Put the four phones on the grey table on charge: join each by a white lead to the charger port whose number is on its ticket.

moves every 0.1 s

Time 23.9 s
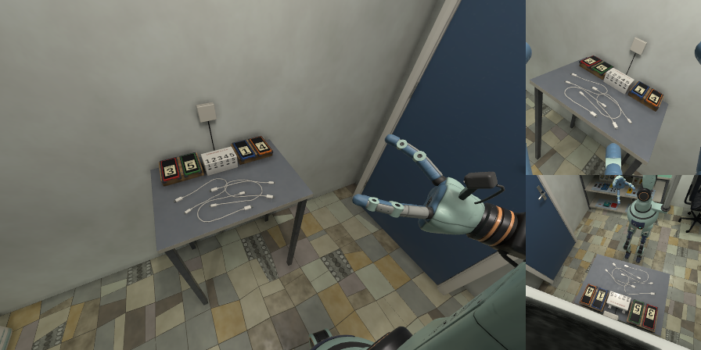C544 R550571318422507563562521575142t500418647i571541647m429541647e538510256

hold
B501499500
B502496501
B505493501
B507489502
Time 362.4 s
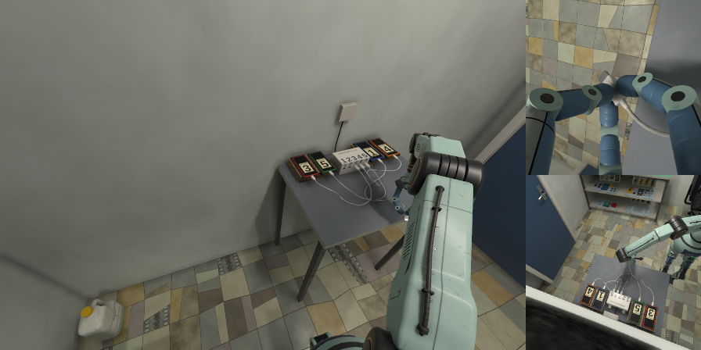C544 R632659362489586451513551585008t500492642i514503646m487503645e592578326

R487498501503534499500
R487498503502534500500
R487498505500534500500
R487499506499534501500
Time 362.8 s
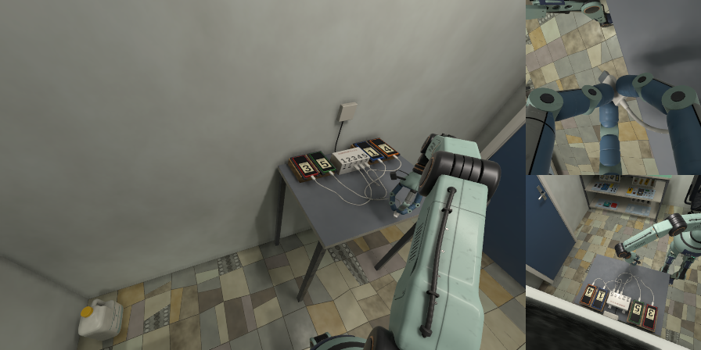C544 R626658364467587463554549568008t500492642i514503646m487503645e595576323

R488499508499534502500
R489500510498534503500
R488501512498534504500
R488502513498533505500
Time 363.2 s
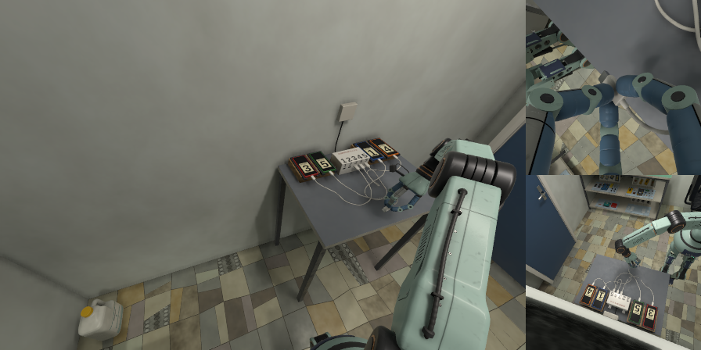C544 R620658370449584482578554532008t500492642i514503646m487503645e598574320

R489502514499533507500
R489502515499533508500
R490502517500533509500
R489503519502532509500
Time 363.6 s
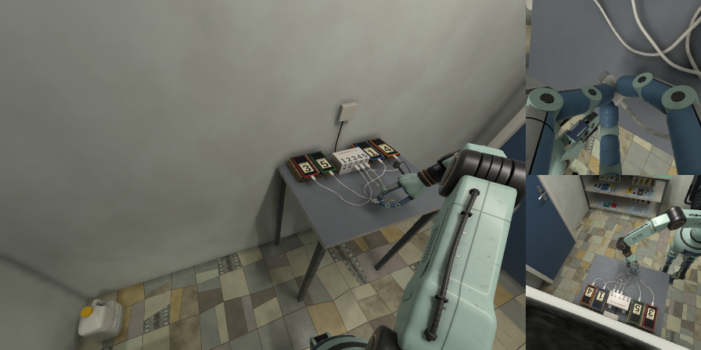C544 R615659378437577510577564493008t500492642i514503646m487503645e601571317

R489504521503532508500
R488504523503533507500
R487505526504533507500
R487505529505532506500
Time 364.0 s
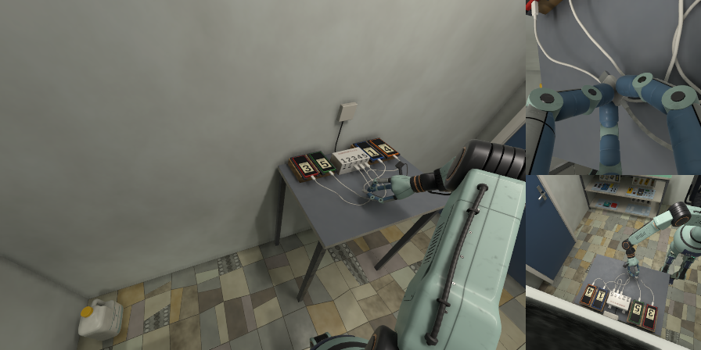C544 R610660390442568544558573463008t500492642i514503646m487503645e598564315

R488506531504530504500
R488507532503527502500
R488506531503524501500
R489506530503521501500
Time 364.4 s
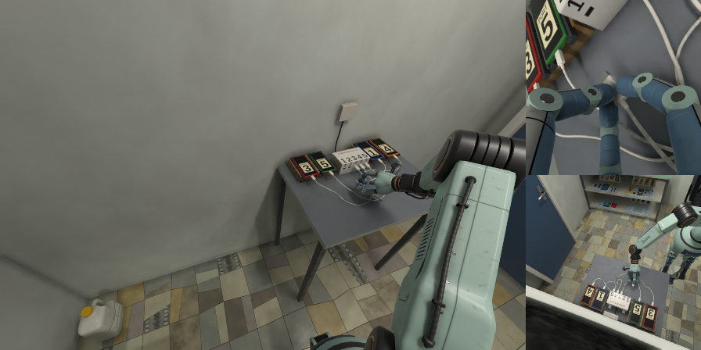C544 R605662404460563567536577448008t500492642i514503646m487503645e591560318

R490506528502519500500
R491506525502517500500
R493504518502512499500
R495503512501508499500
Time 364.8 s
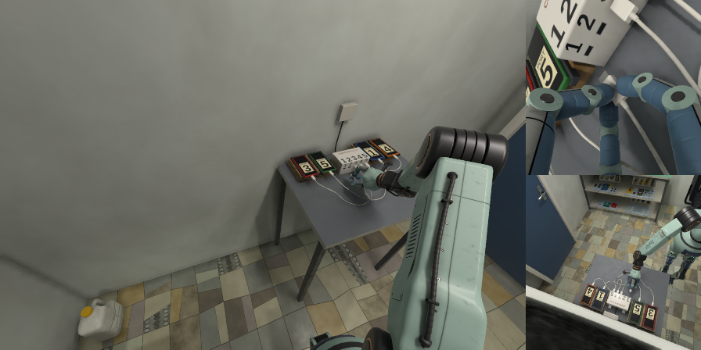C544 R603664414476561575524579443008t500492642i514504646m487503645e585560322

hold
hold
R500500500
hold
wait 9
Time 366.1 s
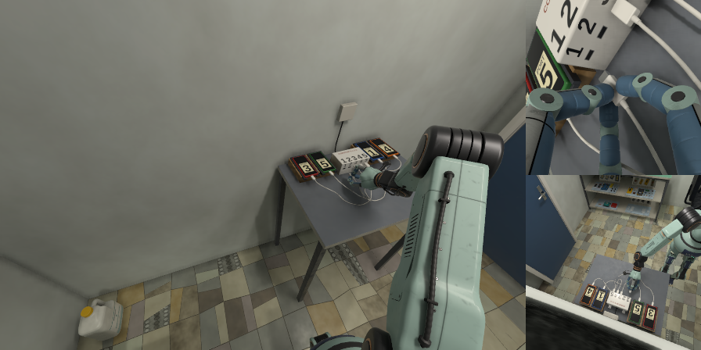C544 R603664415477561576523579443008t500492642i514503646m487503645e584560322

R500500500500501500500
hold
hold
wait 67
R498501504501499498500
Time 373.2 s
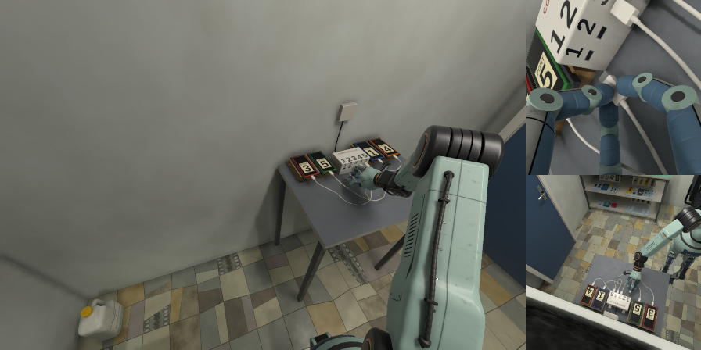C544 R603664415478561576523579443008t500492642i514504646m487503645e583560322

R496501508501499497500
R494502513502500496500
R494502515502500495500
R495502514502499496500
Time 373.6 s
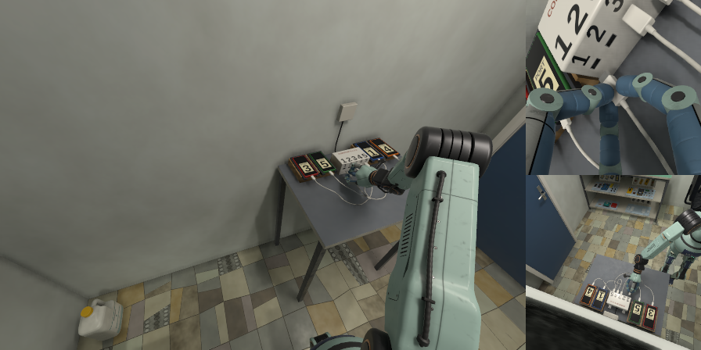C544 R601665420481561577528579445008t500492642i514504646m487503645e581562324

R496501510
R498501505
hold
R500499500
hold
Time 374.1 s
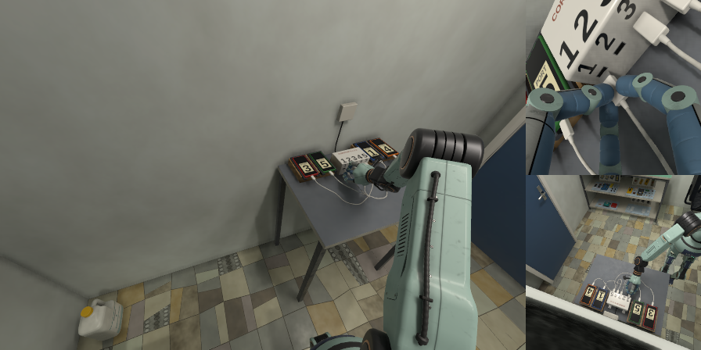C544 R600665423481560578529579446008t500492642i514504646m487503645e580564326

hold
hold
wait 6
R500500501501501500500
R501500501
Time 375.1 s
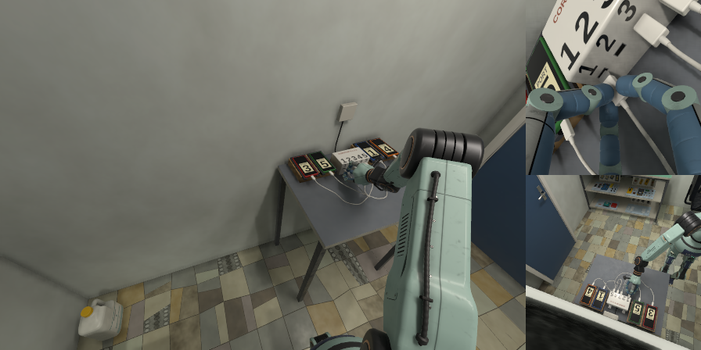C544 R600665423482559578529579447008t500492642i514504646m487503645e580563326

R500500502501500500500
R499500503
R499500503
R499500503499500499500
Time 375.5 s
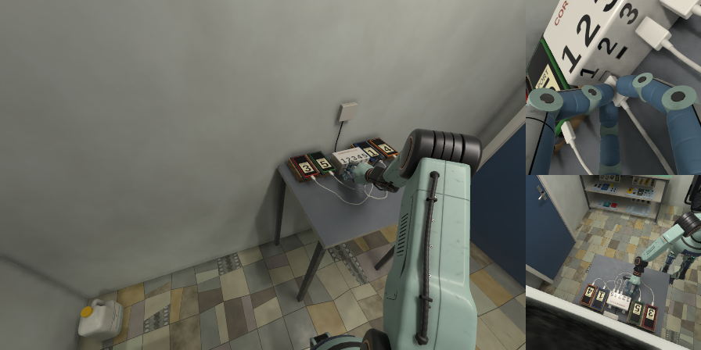C544 R600665424482559579529580447008t500492642i514504646m487503645e580564326

R498499504495500498500
R498497504493500498500
R499499503499500500500
R499503502506500502500
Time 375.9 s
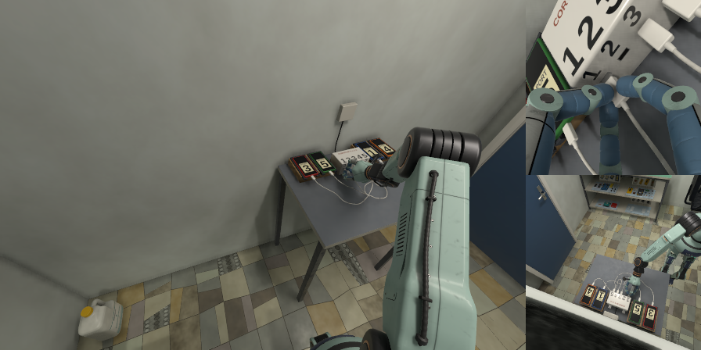C544 R600665425482562576530577444008t500492642i514504646m487503645e579563326

R499506501510500503500
R499504501510500503500
R499501502502500501500
R499498504494500498500
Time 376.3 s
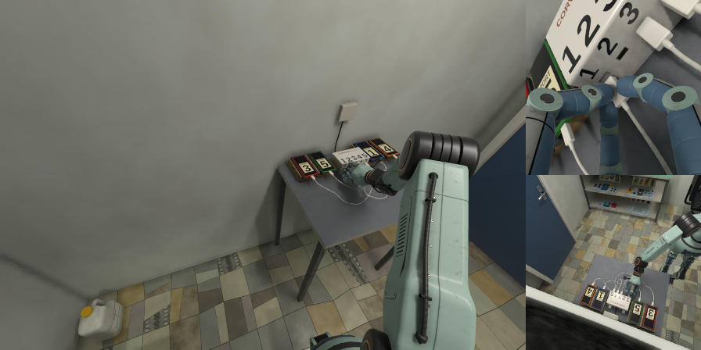C544 R599665425481556580528581449008t500492642i513504646m487503645e581566326

R498496505490499497500
R498497504491500497500
R499499504498500499500
R499502503506500502500
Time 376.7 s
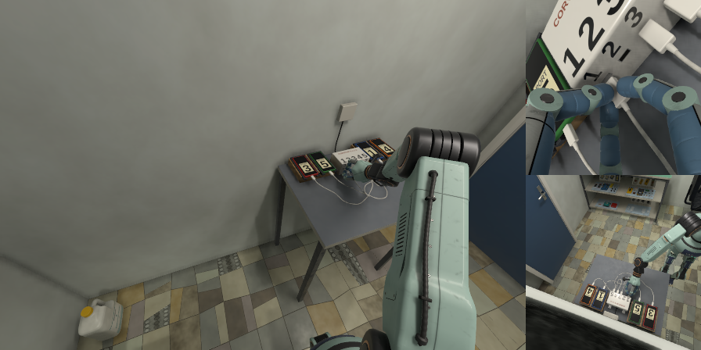C544 R599664425482562576530577444008t500492642i513505646m487503645e579563326

R499504502506500502500
hold
hold
hold
hold
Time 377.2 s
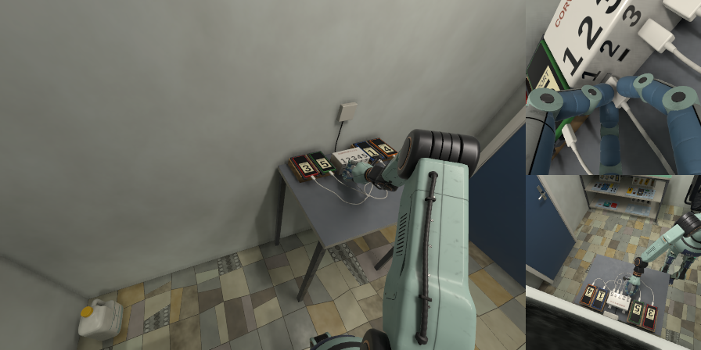C544 R599665425482559578529579447008t500492642i513504646m487503645e580564326

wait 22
R499500502t500499501i490498496m509499497
R499499502t500495502i495500498m504501499
R499499501t500491503i501504500m499504501
R500499500500500501500t500491503i503504501m497505501
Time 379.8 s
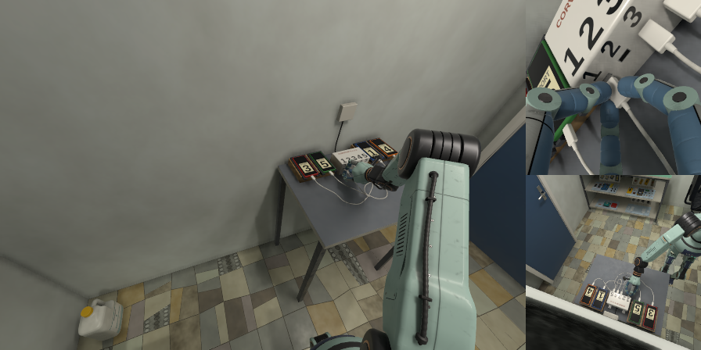C544 R599665425482559579529580447012t500488644i514506646m486504645e580564326

R502500496497500504500i502504500m498506501
R504502493495501507500t500502502i500502501m500503501
R505503492495501507500i500501500m500502500
R504503493495501506500t500505500
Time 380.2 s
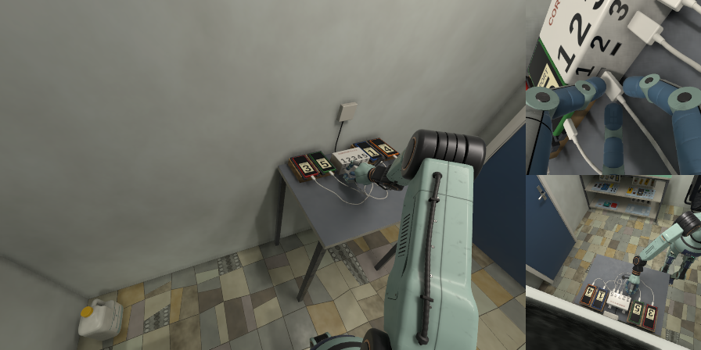C544 R601665423478562575522579442019t500485647i516510647m484509647e582564325

R501502497495500503500t500503498i495497498m505497498
R499501500494500500500t500501499i496497500m504498500
R499500502494500498500
R499498504495500498500t500500501i498498501m502498501
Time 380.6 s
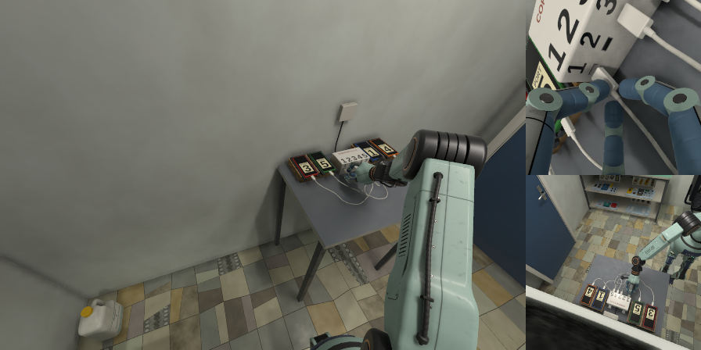C544 R601666422477567570521574436012t500487646i512507646m488508646e582564325

R498498504t500502500i498498499m502498499
R499499504t500499500i499500500m500499500
R499499504t500500501i499500500m501499500
R499499504t500499500
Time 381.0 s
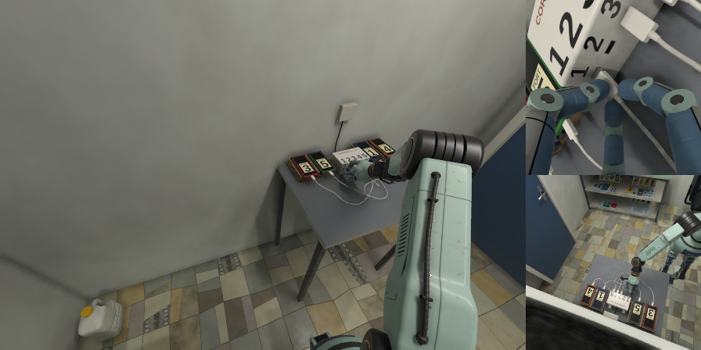C544 R600665423477569568522572434011t500487646i511508647m488508647e581564326

R498499505i500498500
R498499505m502496500
R499499505
R499499506i498497499m503493498
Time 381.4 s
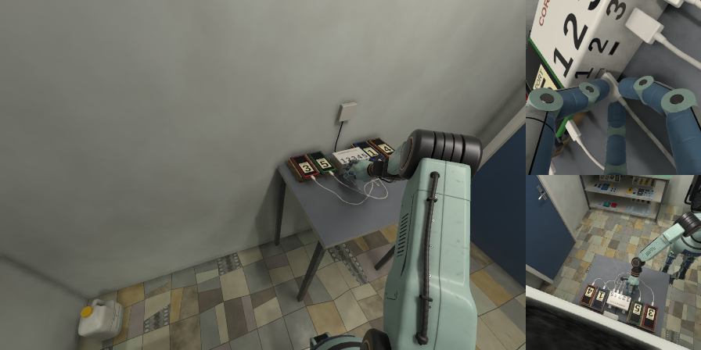C544 R600665424477569568522572434014t500487646i512507647m487512648e581564326

Ri498499499m505491497
R499499506i499500500
Rm506488497
R499499506m507487496
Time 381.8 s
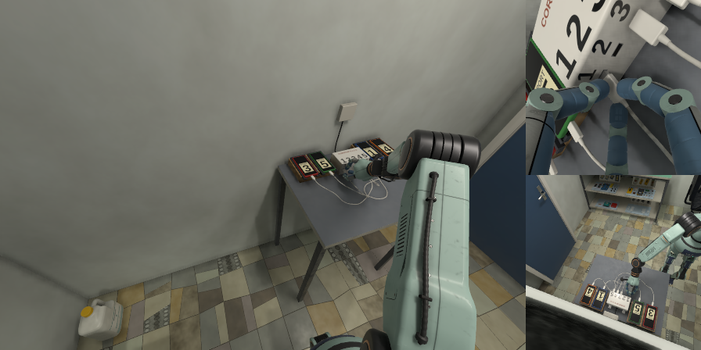C544 R599665425477570568522572434014t500487646i511506647m486514649e580565327

Rm508486495
Rm509485494
Rm510484494
Rm510483493
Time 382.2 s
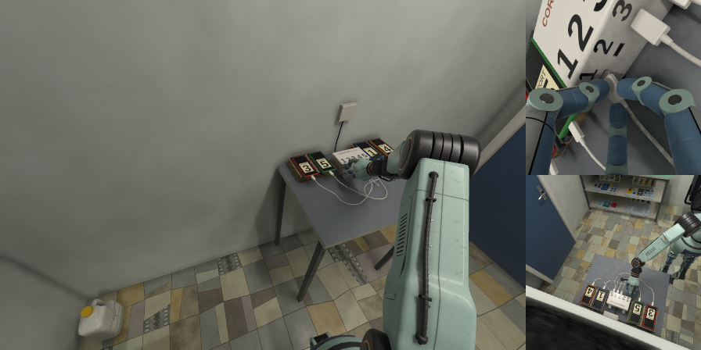C544 R599665425477570568522572434013t500487646i511506647m487514648e580565327

Rm510482493
Rm511481492
Rm511480492
Ri500501499m511480491
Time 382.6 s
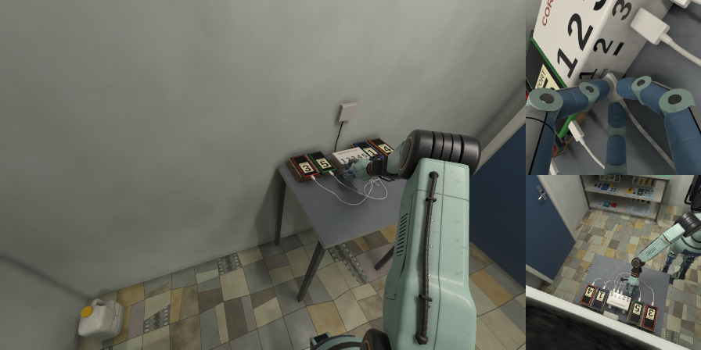C544 R599665425477570568522572434012t500487646i511505647m487511648e580565327

Rm511479491
Rm512479491
R501500507i499501500m512480491
Rm512480491
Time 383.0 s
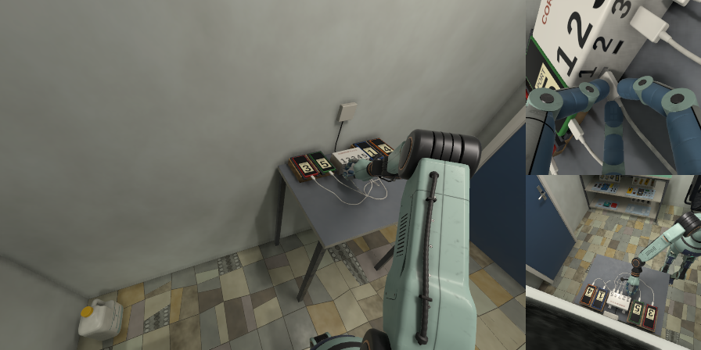C544 R599665425477570568522572434010t500487646i512506646m488507647e580564327

hold
hold
R501500506m512482491
R501501503t500496500i502503500m508484492
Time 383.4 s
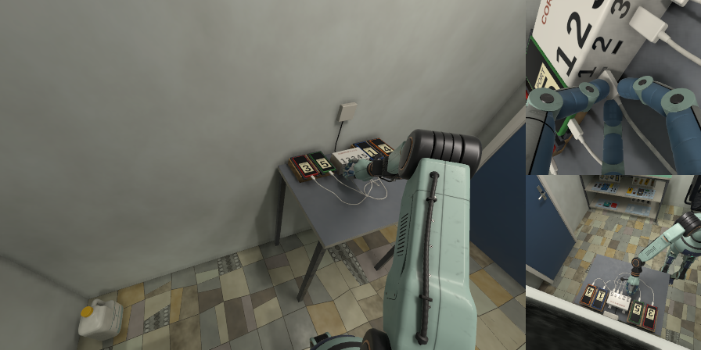C544 R599665424477570568522572434010t500487646i512506647m488506646e581564327

R501501502
R502500501i502503500m506487493
R502499500i502501500m505490494
R502499498i501500500m504491494
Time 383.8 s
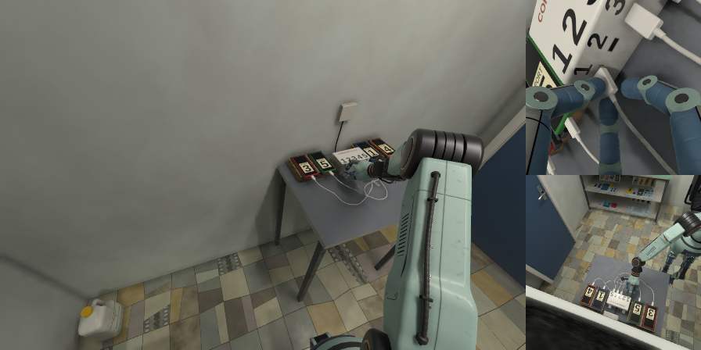C544 R600665423477570568522572434014t500483646i514509647m489501645e581564326

Rm503492495
Ri500499500m502494496
Rm502497498
Rm501501499
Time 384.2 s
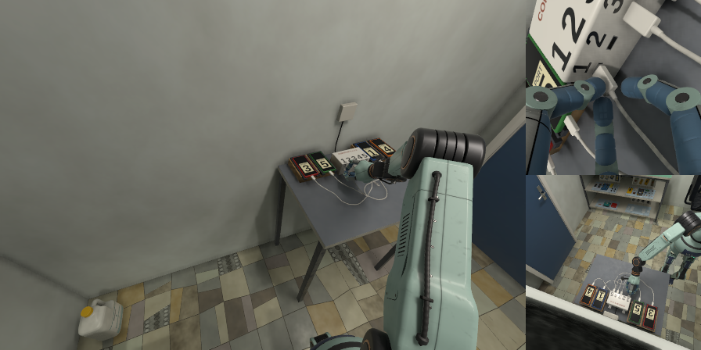C544 R600665422477569568522572434015t500483646i514508647m488496642e581563325

Rt500496500i503502500m497505501
R501499500m495507501
R500500499i503502500m494508502
R499500498m496510503
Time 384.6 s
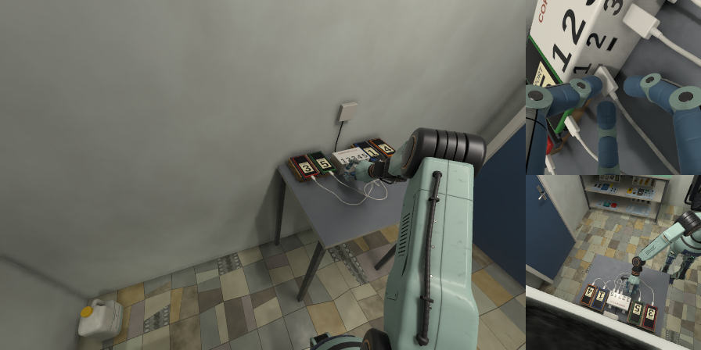C544 R600665422477569569521572434021t500480646i517510646m484502643e581563325

R500500498m498508503
hold
hold
hold
R499499500t500504500i496497500m504498500
